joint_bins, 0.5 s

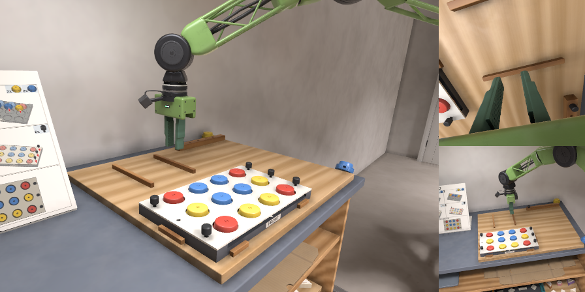R joints 1 72 50 0 59 -49, 1147 -20 75, 0 0 -100, 75 -67 0, 30. Torso joints 783. Base. Camera 1042 732 301, -2 -96 -28, -100 1 5

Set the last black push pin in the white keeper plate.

151 133 116 128 135 105 73 128 128 128 128
